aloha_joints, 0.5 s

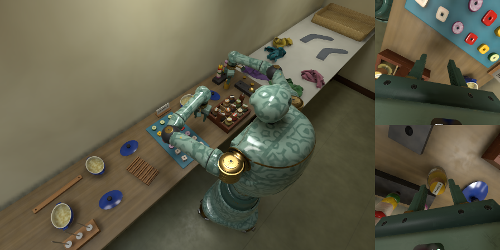R joints 88 50 -84 63 118 -104 4, 573 -430 941, 0 0 -100, -65 76 0, 48. L joints 90 16 -81 100 125 -121 55, 434 20 996, 0 0 -100, 94 34 0, 48. Torso joints 327. Base. Camera -35 600 1958, 41 -41 -82, -68 -73 2
[1.565, 0.282, -1.422, 1.751, 2.187, -2.106, 0.952, 0.43, 1.533, 0.877, -1.470, 1.096, 2.056, -1.810, 0.073, 0.44, 0.327, 0.000, 0.000, 0.000]

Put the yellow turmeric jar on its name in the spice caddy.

[1.565, 0.282, -1.422, 1.750, 2.187, -2.106, 0.953, 0.43, 1.530, 0.880, -1.467, 1.102, 2.049, -1.801, 0.070, 0.07, 0.327, 0.000, 0.000, 0.000]
